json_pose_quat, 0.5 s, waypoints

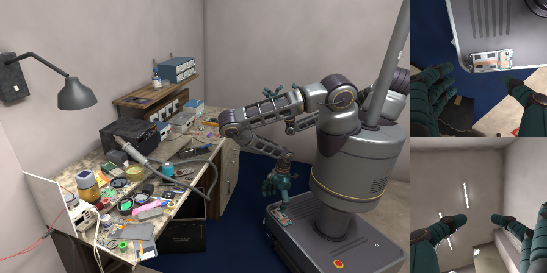R 687 -114 975, 13 16 98, 63 75 -21, 58, tips 0 -44 218, 37 159 211, 0 42 221, -37 165 206. L 239 238 392, 3 2 -100, -99 11 -2, 129, tips 0 80 232, 37 -77 235, 0 -77 234, -37 -76 235. Camera -701 1115 1503, 81 -34 -47, -39 -92 -1
{"right": {"position": [0.687, -0.114, 0.975], "rotation": [0.934, -0.097, 0.036, -0.342], "gripper": 0.058, "thumb": [0.000, -0.044, 0.218], "index": [0.037, 0.159, 0.211], "middle": [0.000, 0.042, 0.221], "ring": [-0.037, 0.165, 0.206]}, "left": {"position": [0.239, 0.238, 0.392], "rotation": [0.017, -0.665, 0.746, -0.001], "gripper": 0.129, "thumb": [0.000, 0.080, 0.232], "index": [0.037, -0.077, 0.235], "middle": [0.000, -0.077, 0.234], "ring": [-0.037, -0.076, 0.235]}}

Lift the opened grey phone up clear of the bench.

{"right": {"position": [0.686, -0.114, 0.976], "index": [0.037, 0.166, 0.205], "ring": [-0.037, 0.164, 0.207]}, "left": {"position": [0.204, 0.217, 0.354], "rotation": [0.003, -0.709, 0.705, -0.008], "middle": [0.000, -0.077, 0.235], "ring": [-0.037, -0.077, 0.235]}}
